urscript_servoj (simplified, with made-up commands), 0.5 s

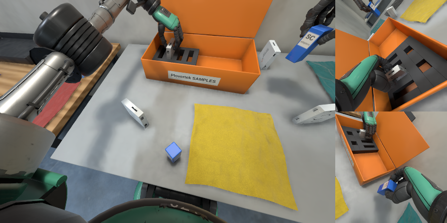R joints 96 66 -52 102 89 -83 5, 559 -272 202, -2 -1 -100, 86 50 -2, 25, tips 16 28 124, 21 68 125, 4 69 125, -12 64 122, -28 66 109. L joints 103 9 -60 18 99 -91 -89, 696 124 78, 9 -3 -100, 13 99 -2, 26, tips 15 -27 124, 21 -68 125, 5 -68 125, -12 -68 122, -28 -68 109. Torso joints 141. Base. Head 12 44. Camera 190 17 360, 49 15 -86, 20 -98 -6
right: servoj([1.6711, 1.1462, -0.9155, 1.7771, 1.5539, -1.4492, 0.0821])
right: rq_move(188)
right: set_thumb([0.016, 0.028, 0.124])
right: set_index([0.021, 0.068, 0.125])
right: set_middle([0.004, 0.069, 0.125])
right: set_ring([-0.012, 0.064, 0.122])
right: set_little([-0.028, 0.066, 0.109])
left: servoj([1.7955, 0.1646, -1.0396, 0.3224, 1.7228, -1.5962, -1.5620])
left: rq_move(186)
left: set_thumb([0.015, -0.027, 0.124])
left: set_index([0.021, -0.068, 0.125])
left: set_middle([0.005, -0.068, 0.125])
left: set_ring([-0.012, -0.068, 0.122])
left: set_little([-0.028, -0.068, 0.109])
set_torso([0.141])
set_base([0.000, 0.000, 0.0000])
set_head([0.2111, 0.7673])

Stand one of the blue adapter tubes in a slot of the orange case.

right: rq_move(226)
right: set_thumb([0.017, 0.043, 0.120])
right: set_index([0.021, 0.059, 0.122])
right: set_middle([0.004, 0.065, 0.124])
right: set_ring([-0.012, 0.065, 0.122])
right: set_little([-0.028, 0.067, 0.109])
left: servoj([1.7923, 0.1742, -1.0383, 0.3452, 1.7231, -1.5962, -1.5502])
left: rq_move(169)
left: set_thumb([0.015, -0.023, 0.124])
left: set_index([0.021, -0.070, 0.125])
left: set_middle([0.005, -0.070, 0.125])
left: set_ring([-0.012, -0.071, 0.122])
left: set_little([-0.028, -0.074, 0.109])
